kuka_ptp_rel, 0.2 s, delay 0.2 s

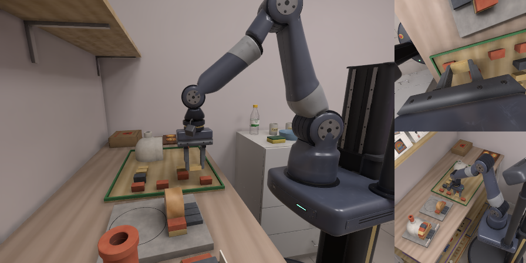R joints 15 29 100 0 51 -100, 438 -101 88, 0 0 -100, 100 -9 0, 39. Torso joints 516. Base. Camera 592 465 335, -27 -94 -22, -96 28 -1

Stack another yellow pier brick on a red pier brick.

PTP_REL {A1 -5.73, A2 0.38, A3 -3.48, A4 -0.08, A5 3.05, A6 5.41}
GRIP(33.5)
